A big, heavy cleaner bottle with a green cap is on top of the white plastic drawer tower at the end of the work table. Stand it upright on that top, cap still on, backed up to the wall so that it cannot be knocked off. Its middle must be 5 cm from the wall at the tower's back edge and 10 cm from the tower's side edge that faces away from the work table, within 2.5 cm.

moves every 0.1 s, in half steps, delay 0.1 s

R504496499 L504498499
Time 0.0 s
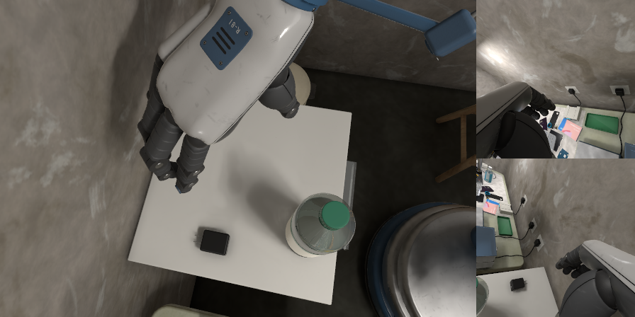C571 R493595288499600500417499444136t521485675i530648677m506649678r482650673l460647646e583586378 L499580157501600500583499556136t521515675i530352677m506351678r482350673l460353646e607588145

R509500502496502499500 L504498499
R516506504489506499500
R523514508483510499500
R528516508479514500500
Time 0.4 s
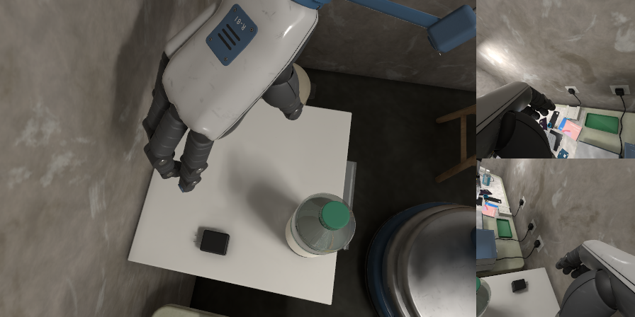C571 R495597289500600493415496448136t521485675i530648677m506649678r482650673l460647646e587593377 L499580157501600500583499556136t521515675i530352677m506351678r482350673l460353646e607588145

R532520509475516499500
R538522507470518497500
R540526509468520497500
R541526511468520497500
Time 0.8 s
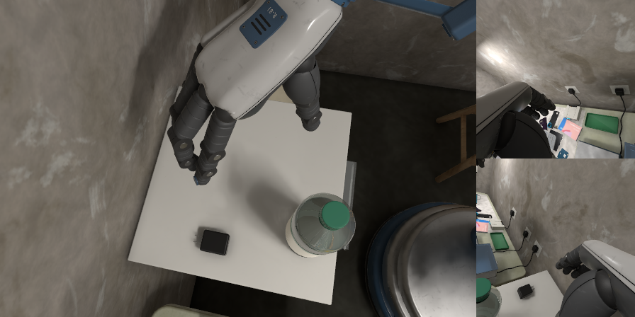C571 R500600289499597476410488459136t521485675i530648677m506649678r482650673l460647646e597606374 L499580157501600500583499556136t521515675i530352677m506351678r482350673l460353646e607588145

R541528511468520497500
R538528509467520495500
R540530507467520495500
R540528507466518498500
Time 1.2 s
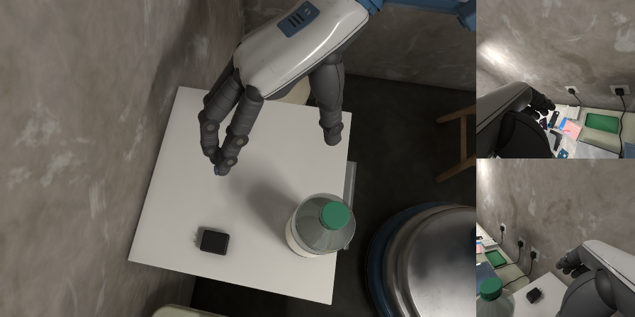C571 R507606290495589455405482476136t521484675i530648677m506649678r482650673l460647646e615625366 L499580157501600500583499556136t521515675i530352677m506351678r482350673l460353646e607588145

R540530507466518498500
R540530507468520497500
R539530505467520495500
R541530504468520497500
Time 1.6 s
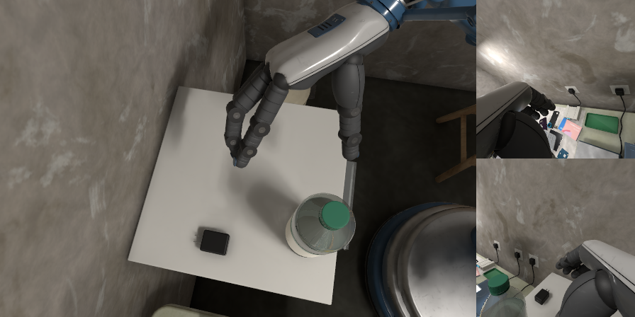C571 R514611291488576437402479494136t521484675i530648677m506649678r482650673l460647646e634639353 L499580157501600500583499556136t521515675i530352677m506351678r482350673l460353646e607588145

R540532502466520498500
R540532502466520498500e593532428
R538532501465518496500e597514448
R538532501468518497500e600498463
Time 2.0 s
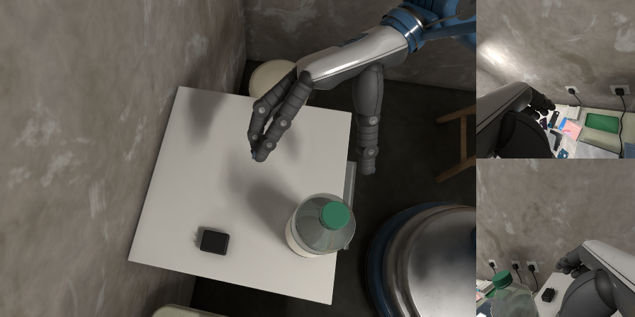C571 R522618291478558421403482514136t521484675i530648677m506649678r482650673l460647646e659648335 L499580157501600500583499556136t521515675i530352677m506351678r482350673l460353646e607588145

R540532500466520498500e602490465
R539534499466520498500e602488463
R539532499466520498500e595484463
R539530497468520497500e589480463
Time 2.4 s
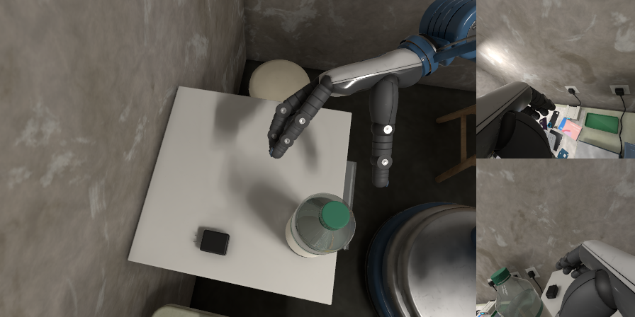C571 R529624290468539414405489530136t521484675i530649677m506649678r482650673l460647646e680646328 L499580157501600500583499556136t521515675i530352677m506351678r482350673l460353646e607588145

R534530496470520497500t500501500r500497500l500498501e581476469
R532526495472516498500t500508502i500496501m500498500r500495500l500496502e567474480
R526522496477514499500t500501500i500499500r500499500l500499500e552478486
R522516497480512498500t500502501i500497501m500495500r500498500l500499501e538484488
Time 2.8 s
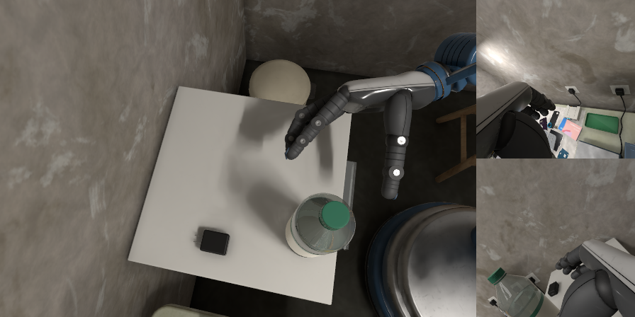C571 R533628290459524412409496542136t521489676i530646678m506648678r482646673l460644647e693642323 L499580157501600500583499556136t521515675i530352677m506351678r482350673l460353646e607588145

R514510498487508498500t500507502i500495501m500498500e523490493
R508504498494502500500t500502501i500497501m500497500
hold
hold
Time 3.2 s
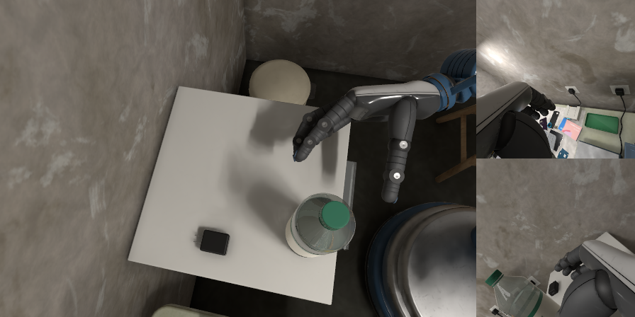C571 R535630289455517413411500546131t521491677i530643678m506644678r482645673l460644648e699639321 L499580157501600500583499556136t521515675i530352677m506351678r482350673l460353646e607588145

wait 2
Rt500499500
R506496498
R508494498
hold
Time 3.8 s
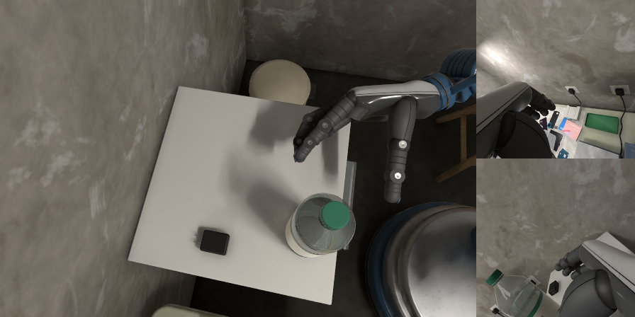C571 R535629289455518412411500546133t521489677i530644678m506644678r482645673l460643648e699639322 L499580157501600500583499556136t521515675i530352677m506351678r482350673l460353646e607588145

hold
hold
R494498487m500498500r500498500l500501500e489500518
R487498472t500504500i500496500m500495500r500495500l500498501e483498532
R480498456m500495500r500495500e473502533
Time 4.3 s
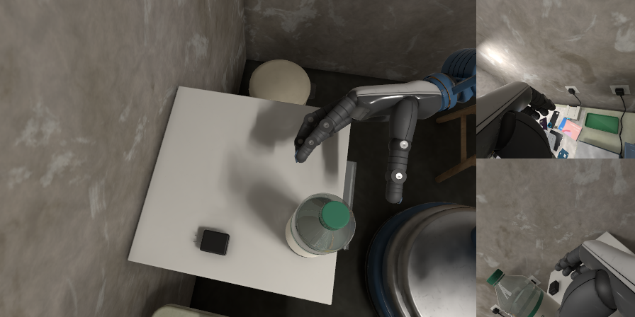C571 R535629288455517412411500546132t521490677i530643679m506643678r482644673l460644648e698638325 L499580157501600500583499556136t521515675i530352677m506351678r482350673l460353646e607588145

R476496449t500503499m500495500r500495500l500496502e465510521
R472494442t500504500i500497499m500495500r500495500l500496502e458518513
R472494442t500505500m500495500r500495500l500496502e454522506
R475496445t500506500i500496500m500495500r500495500l500497501e458524498
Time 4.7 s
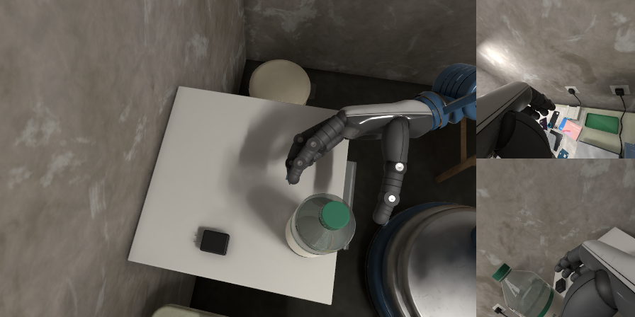C571 R529629277455517412411500546120t521495677i530637678m506636678r482637673l461637651e691640329 L499580157501600500583499556136t521515675i530352677m506351678r482350673l460353646e607588145

R480496454t500505500i500495500m500495500r500495500l500497501e462524491
R486498462t500505500i500494500m500496500r500496500l500498501e469520488
R489498472l500498501e476516489
R495496485t500504500i500499500
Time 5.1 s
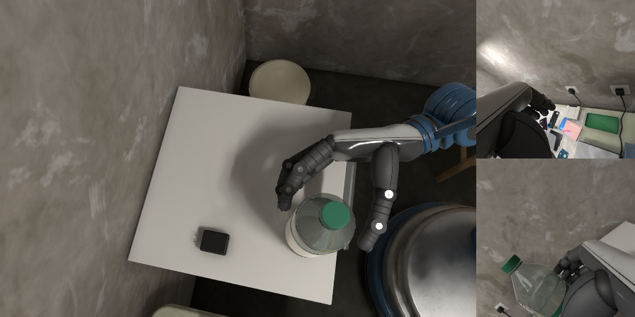C571 R525629269455517412411500546108t521501677i530632678m506630678r482631673l461633652e687643328 L499580157501600500583499556136t521515675i530352677m506351678r482350673l460353646e607588145

Rt500511501i500496501m500497500
Rt499500500i500499500m500499500
Rt500499500i500499500m500499500r500498500
Rt500500499i500497499m500496500r500495500l500498501
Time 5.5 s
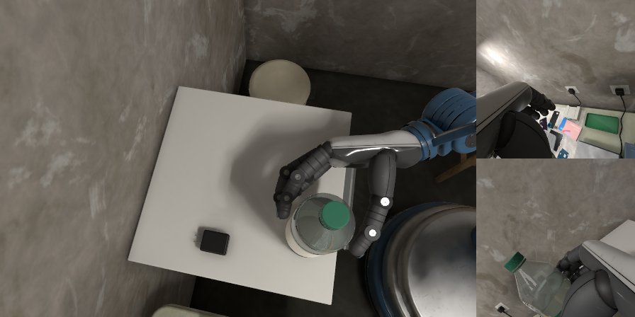C571 R524629267455517412411500546097t521509677i530628678m506628678r482631673l461632653e685644327 L499580157501600500583499556136t521515675i530352677m506351678r482350673l460353646e607588145

Ri500496500m500495500r500495500
Rt500504500i500495500m500495500r500495500l500497501
Rt500505500i500494500m500495500r500495500l500495501
Rt500505500m500495500r500495500l500495501
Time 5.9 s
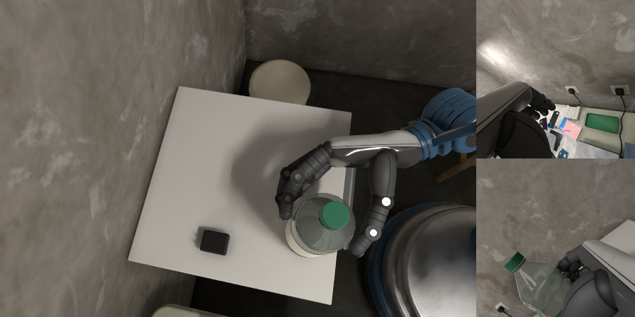C571 R524629267455517413411500546092t521510677i530623678m506623678r483624673l461627655e685644327 L499580157501600500583499556136t521515675i530352677m506351678r482350673l460353646e607588145

Rt500504500i500495500m500495500r500495500
Rt500504500i500499500m499500500r500495500
R504498499t500504500m500501500r499500500
Rt500504500i500501500r500501500l499505498
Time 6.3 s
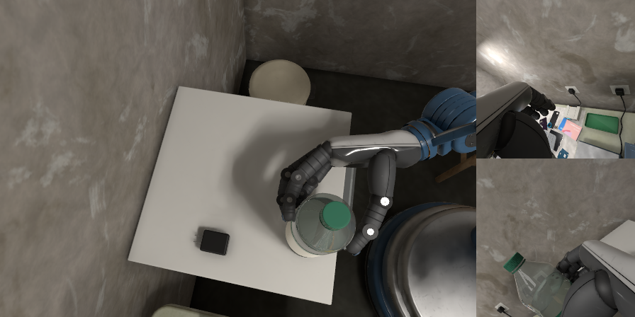C571 R524629267455517413411500546084t521515677i530619678m506620678r483619673l462619657e685644327 L499580157501600500583499556136t521515675i530352677m506351678r482350673l460353646e607588145

Rt500504500l499505498
Rt500504500l499510497
Rt500504500
Rt500504500
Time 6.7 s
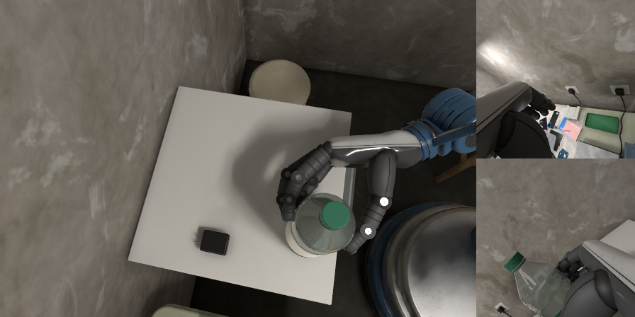C571 R524629267455517413411500546080t521520677i530621678m506621678r483621673l462620657e685644327 L499580157501600500583499556136t521515675i530352677m506351678r482350673l460353646e607588145

Rt500499500i500499500
Rt500510499i500493500m500496500r500498500
Rt501522497i500487500m500493499r500497500l499503499
Rt502531495i500483499m500491499r500495500l499502499
hold
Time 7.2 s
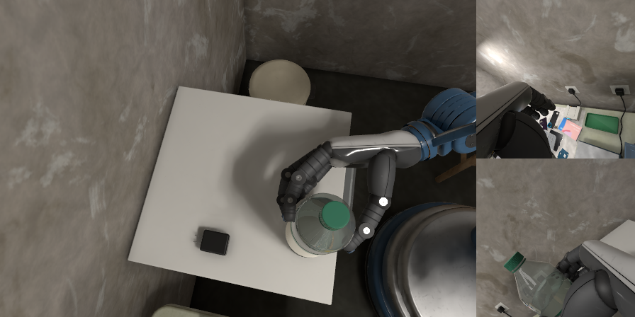C571 R524629267455517413411500546075t521523676i530619678m506620678r483620673l462624656e685644327 L499580157501600500583499556136t521515675i530352677m506351678r482350673l460353646e607588145

Rt502531494i499482499m500490499r500495500
Rt502530494
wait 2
R504496499e493502504
R504492499e491500513
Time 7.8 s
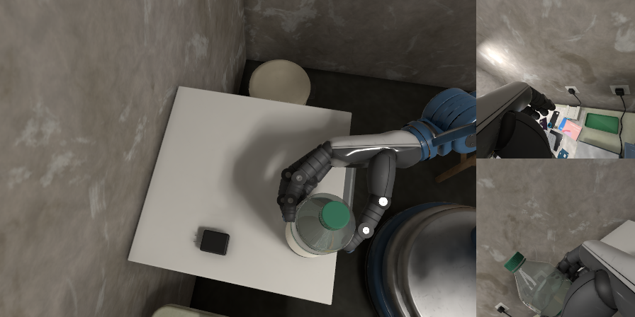C571 R524629267455517413411500546075t521523677i529619678m506619678r482620673l462622656e685644327 L499580157501600500583499556136t521515675i530352677m506351678r482350673l460353646e607588145

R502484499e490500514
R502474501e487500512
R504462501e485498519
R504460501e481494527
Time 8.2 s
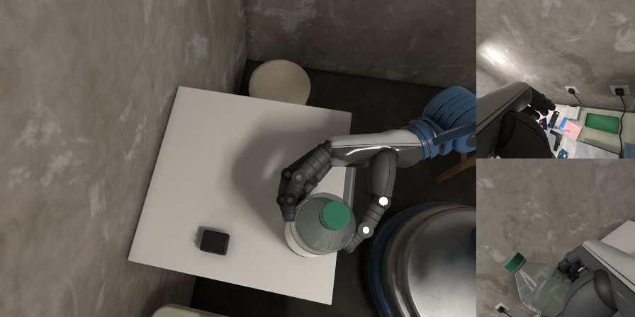C571 R524626267455517413411500546075t520523677i529619678m505619678r482620673l462622656e684643331 L499580157501600500583499556136t521515675i530352677m506351678r482350673l460353646e607588145

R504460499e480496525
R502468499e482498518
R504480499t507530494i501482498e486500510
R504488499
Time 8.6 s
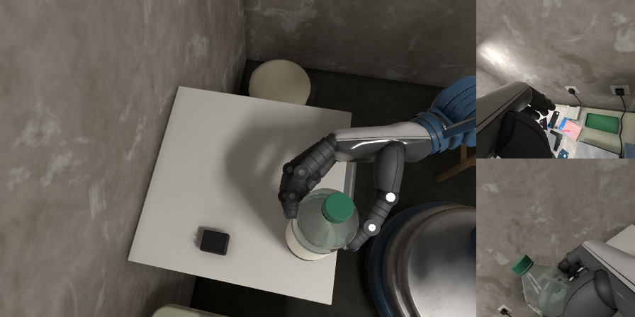C571 R524621267455518413411500546075t519523676i529619678m505619678r482619673l462622656e682642334 L499580157501600500583499556136t521515675i530352677m506351678r482350673l460353646e607588145

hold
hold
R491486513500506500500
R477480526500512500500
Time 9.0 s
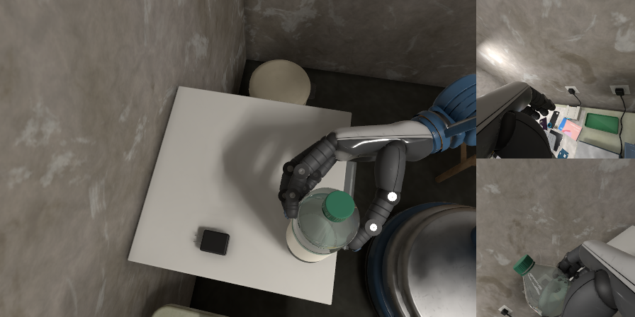C571 R524620267455518413411500546075t520523677i529619678m506619678r482619673l462622656e682641335 L499580157501600500583499556136t521515675i530352677m506351678r482350673l460353646e607588145

R462474541502518499500e467532462
R454476547502522499500e459534460
R445478559502528499500e451536454
R436480563502532499500e441542443
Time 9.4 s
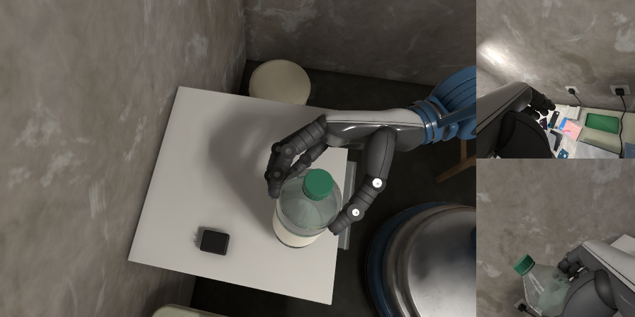C571 R516617275446519418417501555075t520523677i529619678m506619678r482619673l462622656e678646329 L499580157501600500583499556136t521515675i530352677m506351678r482350673l460353646e607588145

R432484567504534499500e434540447
R431484567504534499500e429532465
R431488569504534499500e425522487
R429488570502536499500e421514501
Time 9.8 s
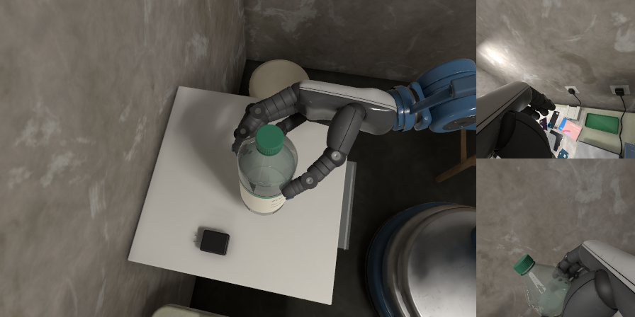C571 R502615289430521432430501572075t520523677i529619678m506619678r482619673l462622656e666653321 L499580157501600500583499556136t521515675i530352677m506351678r482350673l460353646e607588145

R429490570502536499500e419510508
R431490567504536499500e415506515
R431492567504536499500e410508500
R430494565504534499500e409518467
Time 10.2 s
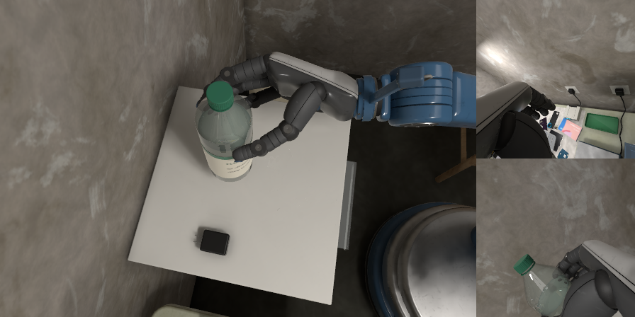C571 R487615304417522450448501586075t520523677i529619678m506619678r482619673l462622656e652654324 L499580157501600500583499556136t521515675i530352677m506351678r482350673l460353646e607588145

R435498560504532499500e413522441
R441502553504530499500e421514455
R453508546502526499500e438502481
R464512538502520499500t506531494r500496499e450500486
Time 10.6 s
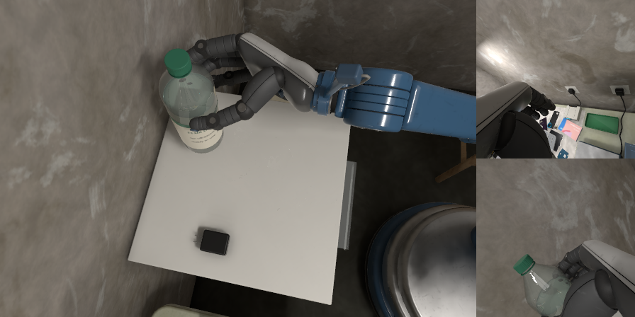C571 R472616317408524469468499595075t521523677i529619678m506619678r482619673l462622656e637657318 L499580157501600500583499556136t521515675i530352677m506351678r482350673l460353646e607588145

R477520526502514499500e468504476
R486522517502510499500e481506472
R495522506e491506478
R501518502e497504484
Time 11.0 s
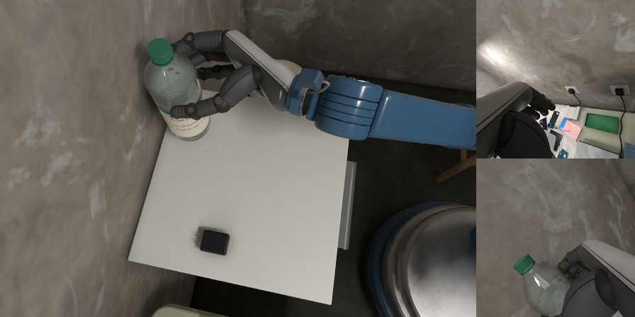C571 R466621324406525478477499597075t521523677i529619678m506619678r482618672l462622656e631657315 L499580157501600500583499556136t521515675i530352677m506351678r482350673l460353646e607588145

R502516501500502500500e499500498
R504510501e500496513
Re496496514
R504498501
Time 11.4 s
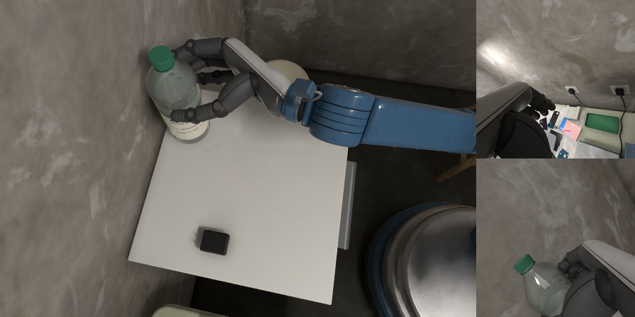C571 R465625324405525480479499598075t522523677i529619678m506619678r482618672l462622656e632657315 L499580157501600500583499556136t521515675i530352677m506351678r482350673l460353646e607588145

hold
hold
R504498499t502516498i500491500m500496499r500498500l499503499
Rt499500500i499500500m500499500r500501500l500501500
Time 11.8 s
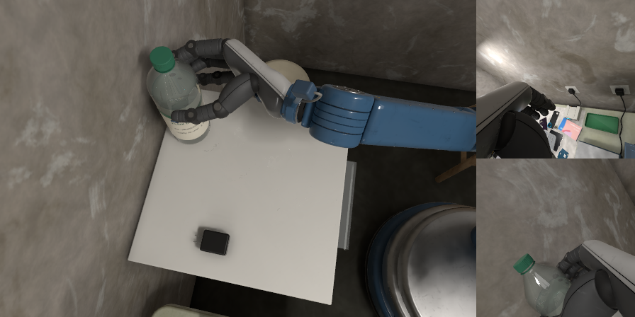C571 R465625324405525480479499598075t522523677i529619678m506619678r482618672l462622656e632657315 L499580157501600500583499556136t521515675i530352677m506351678r482350673l460353646e607588145

Rt500499500i500501500m500501500
Rr500501500
Rt501501500i500501500m500502500r500501500l500502499
Rt501500500i500502500r500502500l500502499
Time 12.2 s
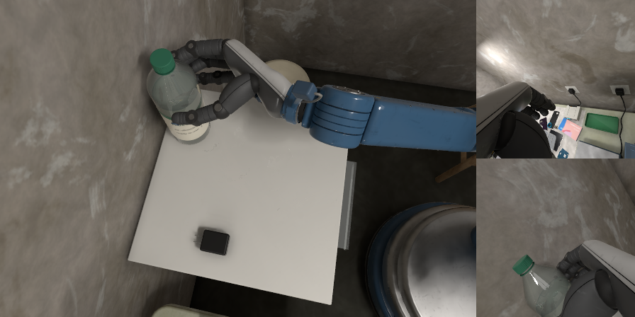C571 R465625324405525480479498598079t521520677i529620678m506620678r482619672l462622656e632657315 L499580157501600500583499556136t521515675i530352677m506351678r482350673l460353646e607588145

Rt501496500i500505500m500505500r500505500l500506498
Rt500489500i501507500m500507500r500508500l498513496
Rt500488499i501505500m500505500r500505500l498513496
Rt500493500i501501500m500501500r500501500l498509497
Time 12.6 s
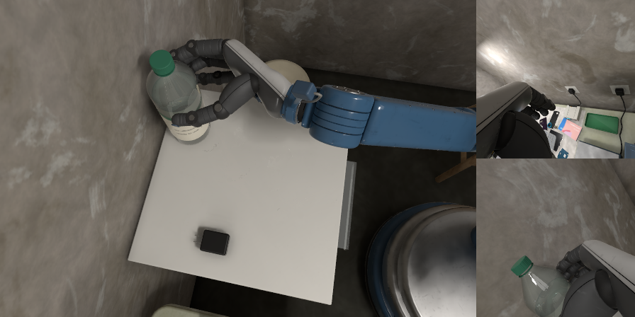C571 R465625324405525480479499598089t522515677i529625678m506625678r482624672l463625655e632657315 L499580157501600500583499556136t521515675i530352677m506351678r482350673l460353646e607588145

R508496500t500497500i500502500m500501500r500501500l499506497
R517496501t500499500i500501500
R529496506t500497500i500504500m500504500r500504500l499505498
R540496509t500497500i500502500m500503500e532496522
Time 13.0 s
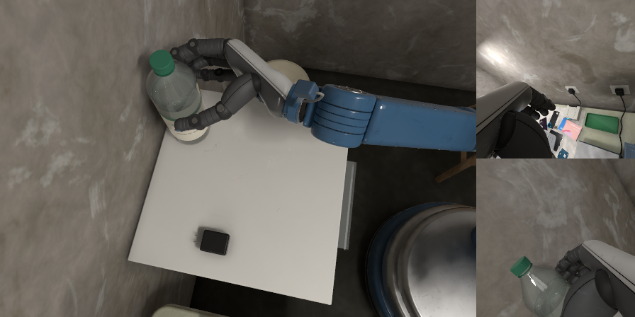C571 R467626325405525480479499598099t521507677i530628678m506627678r482627672l462632653e633657315 L499580157501600500583499556136t521515675i530352677m506351678r482350673l460353646e607588145

R554494513t500496500i500503500m500503500r500503500l499506497e545490537
R567492515t500496500i500502500m500502500r500503500l500503498e557486543 L504496501
R576484517i500503500m500503500r500504500l500503499e565482547
R581476517t500496500i500503500m500504500r500505500l499506497e567470569
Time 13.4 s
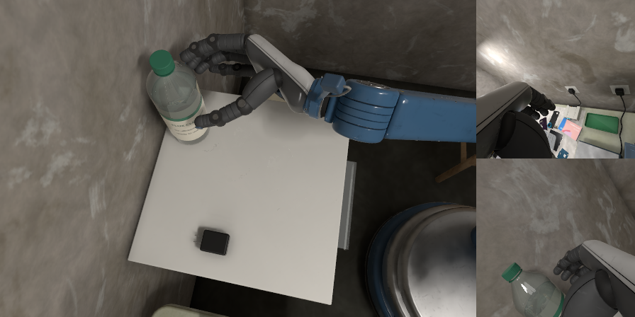C571 R476625327405525480479499598107t521503677i530631678m506631678r482631672l461635652e643656321 L499580157501600500583499556136t521515675i530352677m506351678r482350673l460353646e607588145

R578468516r500503500e561464576
R569464513t500495500i500504500m500505500r500504500l500504498e549468558
R553464511t500497500i500503500m500503500l500501500e537478533
R542466508t500495500i500505500m500505500r500505500l500503499e525484522
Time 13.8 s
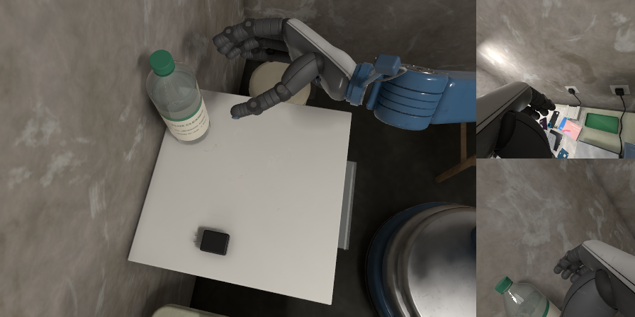C571 R491620330405525480479499598116t521498677i530635678m505635678r482636672l460641649e657650333 L499580157501600500583499556136t521515675i530352677m506351678r482350673l460353646e607588145

R529476506l500502499
R515488502
Rl500501500
Rl500499501
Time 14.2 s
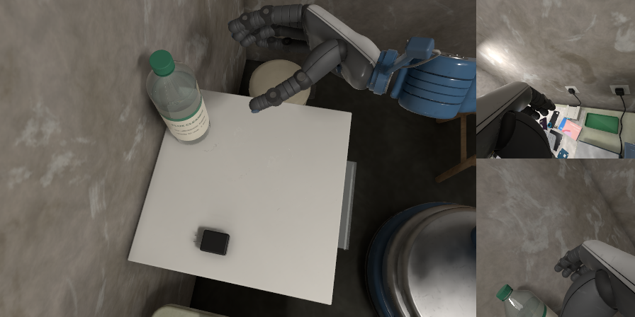C571 R497615331405525480479499598126t521493677i530640678m505640678r482640673l460644648e662647336 L499580157501600500583499556136t521515675i530352677m506351678r482350673l460353646e607588145

R504496499l500498501
Rl500498501
Rl500499501
hold
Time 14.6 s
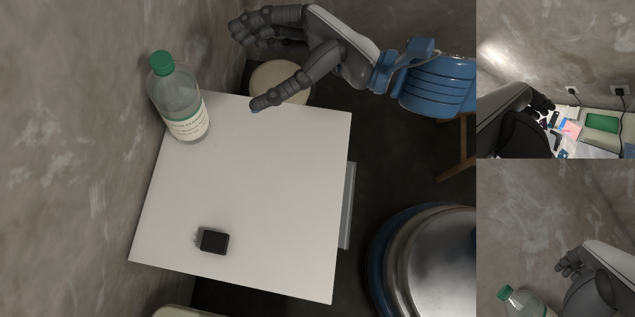C571 R497615331405525480479498598126t521493677i530640678m505640678r482640673l461640650e662647336 L499580157501600500583499556136t521515675i530352677m506351678r482350673l460353646e607588145

hold
hold
hold
hold
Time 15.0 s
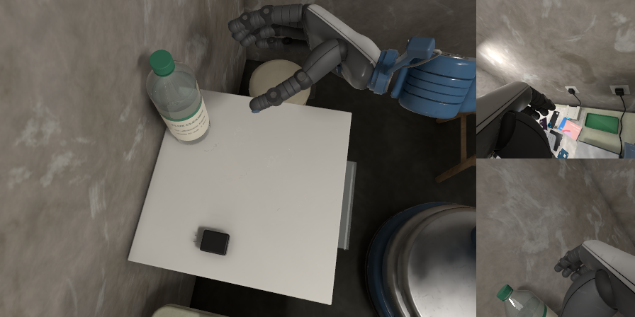C571 R497615331405525480479498598126t521493677i530640678m505640678r482640673l461641649e662647336 L499580157501600500583499556136t521515675i530352677m506351678r482350673l460353646e607588145

hold
hold
hold
hold
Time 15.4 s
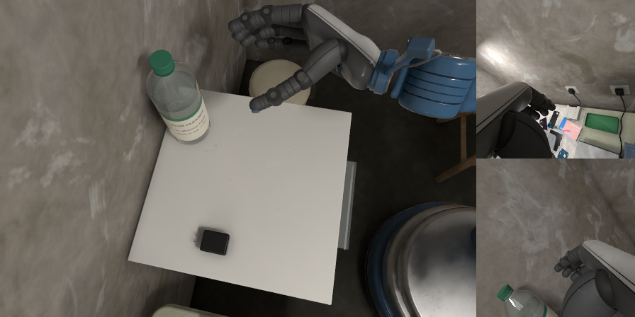C571 R497615331405525480479498598126t521493677i530640678m505640678r482640673l461641649e662647336 L499580157501600500583499556136t521515675i530352677m506351678r482350673l460353646e607588145

hold
hold
hold
hold
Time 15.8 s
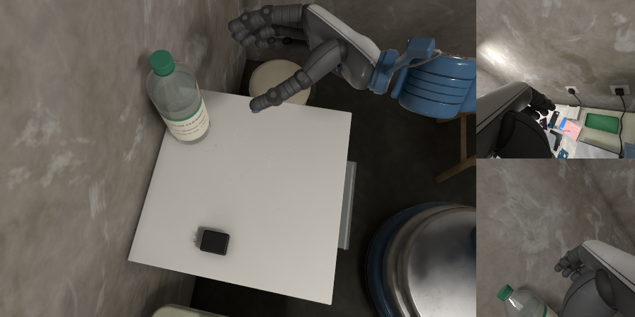C571 R497615331405525480479498598126t521493677i530640678m505640678r482640673l461641649e662647336 L499580157501600500583499556136t521515675i530352677m506351678r482350673l460353646e607588145

done
